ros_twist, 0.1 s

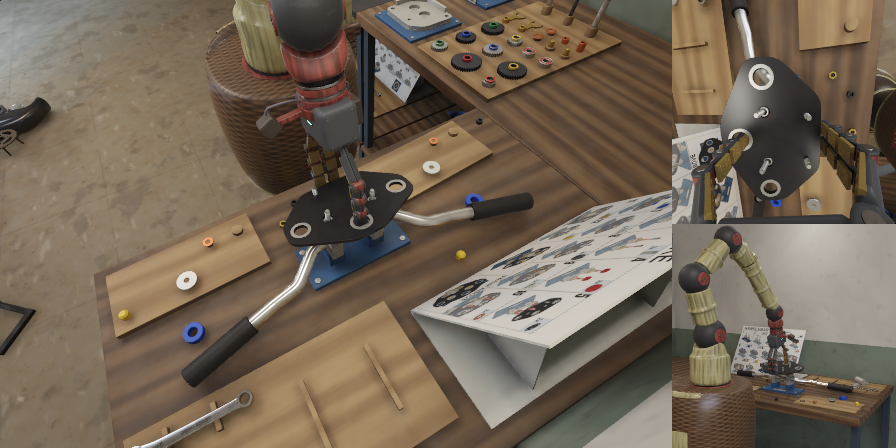R 466 -55 969, 19 0 -98, -98 -4 -19, 108. Camera 807 -197 1422, -54 20 -82, 43 90 -7

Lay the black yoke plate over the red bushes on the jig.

twist: {linear: {x: 0.010, y: 0.000, z: -0.005}, angular: {x: 0.00, y: 0.00, z: 0.00}}
gripper: {position: 0.099}
